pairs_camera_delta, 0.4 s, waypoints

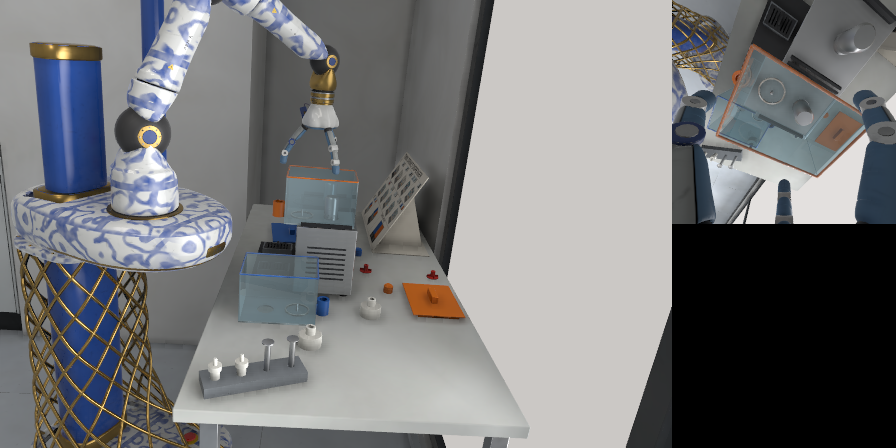R -47 -159 1350, -8 94 32, 100 7 6, 142, tips 0 -87 143, 76 44 143, -76 44 144. Base. Camera 1349, 9 -94 -32

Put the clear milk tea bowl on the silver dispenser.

position x=+1 y=-8 z=-2 rotation rx=-0.1 ry=-0.1 rz=+0.2 index index_x=+0 index_y=+0 index_z=+0 middle middle_x=+0 middle_y=+0 middle_z=+0 | base forward=+0 left=+0 turn_left=+0.0
